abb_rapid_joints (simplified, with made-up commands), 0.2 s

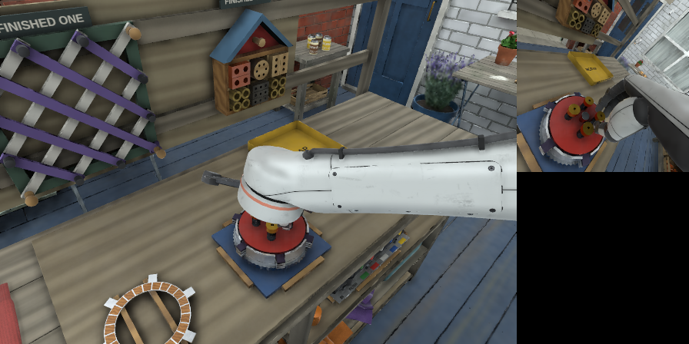R joints -24 0 114 -74 87 81, 547 32 124, 7 -15 -99, 44 -89 16, 20, tips 22 46 176, 34 88 178, 9 85 178, -14 57 94, -30 55 85. Torso joints 403. Base. Camera 238 390 614, 59 -51 -63, -63 -77 3
MoveAbsJ [-24.4,-0.4,113.9,-74.3,86.6,81.1], v10, fine, tool0;
g_MoveTo 19.6;
Set_thumb [21.9,45.6,176.3];
Set_index [34.0,88.0,178.1];
Set_middle [9.0,85.0,178.1];
Set_ring [-14.0,57.2,93.9];
Set_little [-30.5,55.4,84.6];
Set_torso [403.3];
Set_base [0.0,0.0,0.0];

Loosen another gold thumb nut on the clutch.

MoveAbsJ [-22.6,-6.8,120.4,-71.9,72.9,76.5], v150, fine, tool0;
g_MoveTo 16.4;
Set_thumb [21.7,47.4,176.2];
Set_index [33.5,85.9,177.3];
Set_middle [8.5,83.7,177.9];
Set_ring [-14.0,57.1,93.6];
Set_little [-30.2,55.4,84.8];
Set_base [-0.1,0.0,0.0];
